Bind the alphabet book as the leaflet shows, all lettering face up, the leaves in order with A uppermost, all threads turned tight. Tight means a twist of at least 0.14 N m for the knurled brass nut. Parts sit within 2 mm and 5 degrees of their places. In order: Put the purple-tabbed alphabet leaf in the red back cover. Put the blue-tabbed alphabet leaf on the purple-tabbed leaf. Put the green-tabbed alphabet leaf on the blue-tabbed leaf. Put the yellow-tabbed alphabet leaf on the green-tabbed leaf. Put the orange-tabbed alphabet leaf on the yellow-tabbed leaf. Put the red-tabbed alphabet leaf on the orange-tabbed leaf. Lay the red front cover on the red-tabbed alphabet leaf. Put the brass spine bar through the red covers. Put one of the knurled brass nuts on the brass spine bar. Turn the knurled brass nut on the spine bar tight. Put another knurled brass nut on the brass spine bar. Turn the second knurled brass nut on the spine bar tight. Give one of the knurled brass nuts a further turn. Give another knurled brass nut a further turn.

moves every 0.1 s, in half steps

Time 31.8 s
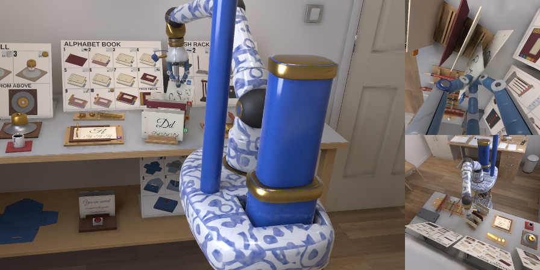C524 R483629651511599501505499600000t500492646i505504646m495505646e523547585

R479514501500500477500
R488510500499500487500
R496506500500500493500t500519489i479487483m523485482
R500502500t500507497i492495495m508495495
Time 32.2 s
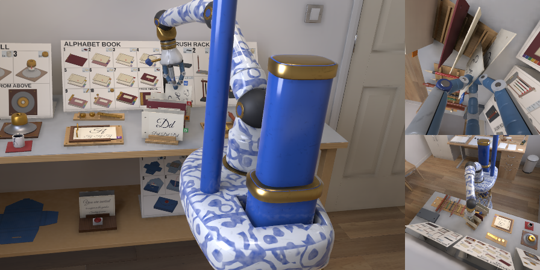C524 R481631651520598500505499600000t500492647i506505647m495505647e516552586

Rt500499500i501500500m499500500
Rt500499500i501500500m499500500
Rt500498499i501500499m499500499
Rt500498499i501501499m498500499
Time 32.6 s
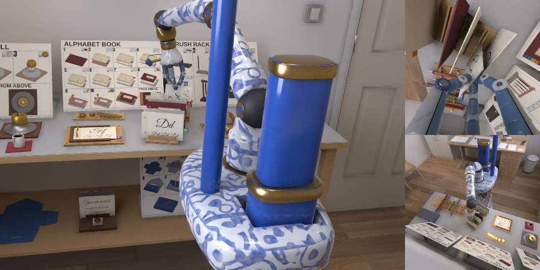C524 R481631651520598500505499600004t500489647i508506647m494506647e516552586

Rt500495499i504502499m495502499
Rt500489499i509505500m490505500
R500500500499500503500t500488500i511505500m488506500
R504500500500500507500t500492500
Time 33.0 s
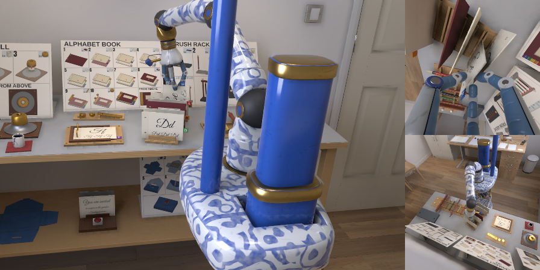C524 R481631651518598500505499600024t500478646i516510646m484510646e516552586

R507500500500500516500m494502500
R512498500500500528500
R515500498501500537500
R520502498502500546500e585466491
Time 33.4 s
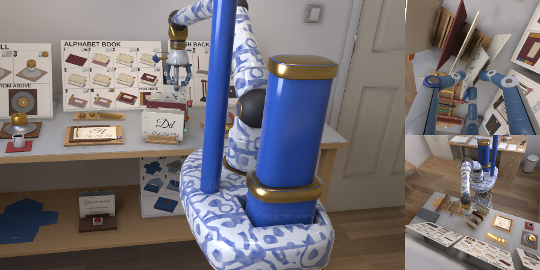C524 R483631651497600501505499600030t500477646i519511646m480512646e525546585

R521502499502498550500e595472492
R521502499501498553500
R521502499501498553500
R521504499500500554500
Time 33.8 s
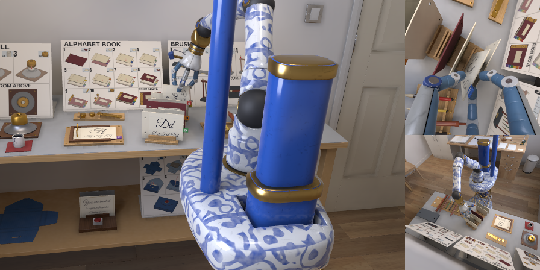C524 R486631651461592503505498600030t500477646i519511646m480512646e545542583

R521506499500500554500
R518510499501498553500
R518510499502498555500
R518510499501498556500
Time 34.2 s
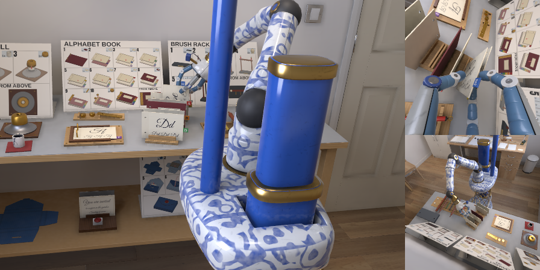C524 R489632651430571505505498600030t500477646i519511646m480512646e566548585

R518512499501498556500t500502500i498499500m502499500
R518514499502498555500t500504500i496498500m504498500
R516512500501500553500e606624509
R515510498501500548500t500504500i496498500m504498500e586624504
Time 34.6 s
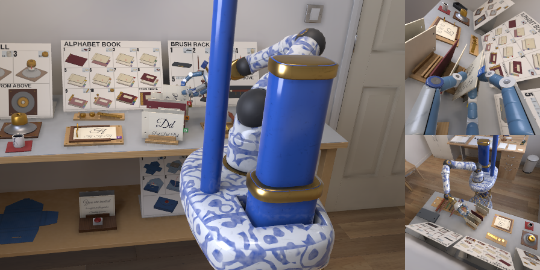C524 R493634651409540505505499600023t500480646i516510646m483510646e589569588

R513510499501500544500t500504500i496498500m504498500e563612500
R509508499502500534500t500504500i496498500m504498500
R504506500502500522500t500504500i496497500m504498500
R502504499500500512500t500504500i496497500m504497500
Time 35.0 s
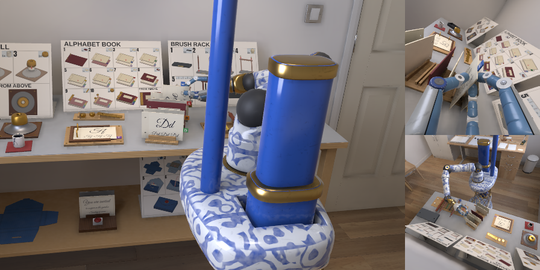C524 R494635650402521506505498600015t500484646i513508646m487508646e598587588

Rt500504500i496497500m504497500
Rt500504500i496498500m504497500
Rt500504500i496498500m504498500
Rt500504500i496498500m504498500
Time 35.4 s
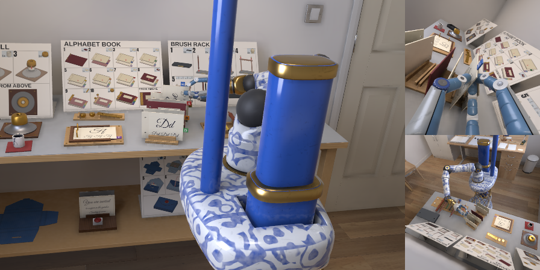C524 R494635650402519506505499600005t500489647i508505647m491505647e599589587

Rt500499500m505497500
Ri500499500m505497500
Rt500510495i489493493m511493493
Rt500519489i478487483m520488483
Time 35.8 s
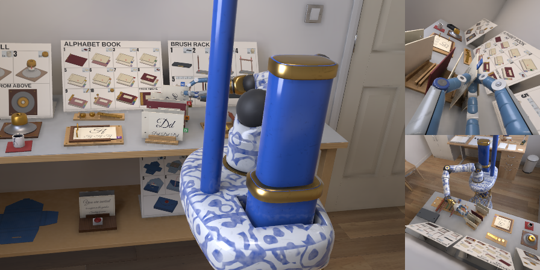C524 R494635650402520506506499600001t500489646i507504647m495504647e599589587

Rt500526484i470483474m527484474
hold
Rt500523486i472484476m526484477
R500496500
R500482500
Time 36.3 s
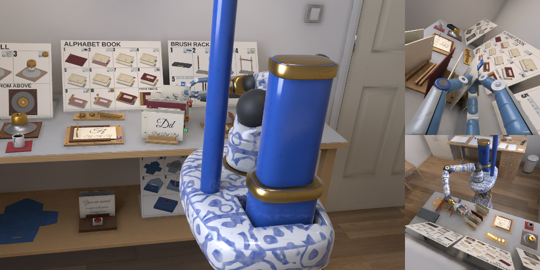C524 R494635650402520506505499600000t500491646i505504646m495504646e599588587

R500462500
R500436500
R500416500
R500400500
